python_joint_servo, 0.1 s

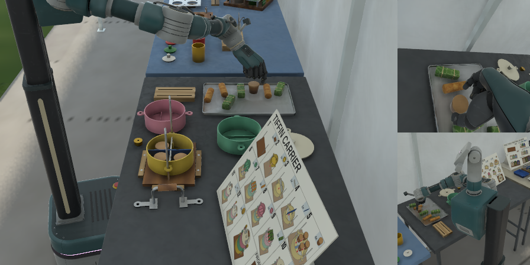R joints 74 26 -99 70 40 -74 119, 690 -155 64, 17 10 -98, 56 -83 1, 36, tips 15 12 124, 15 82 125, 6 44 74, -10 41 66, -22 39 60. Torso joints 773. Base. Camera 132 -1556 867, 19 79 -58, 97 -24 -1
arm.servo_j([1.291, 0.455, -1.724, 1.214, 0.701, -1.285, 2.080])
arm.gripper.move(0.036)
arm.move_thumb(0.015, 0.012, 0.124)
arm.move_index(0.015, 0.082, 0.125)
arm.move_middle(0.006, 0.044, 0.074)
arm.move_ring(-0.010, 0.041, 0.066)
arm.move_little(-0.022, 0.039, 0.060)
torso.move(0.773)
base.move(0.000, 0.000, 0.000)

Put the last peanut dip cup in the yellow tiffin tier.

arm.servo_j([1.267, 0.443, -1.726, 1.188, 0.682, -1.268, 2.091])
arm.move_thumb(0.015, 0.011, 0.124)
arm.move_ring(-0.010, 0.040, 0.066)
arm.move_little(-0.021, 0.039, 0.059)
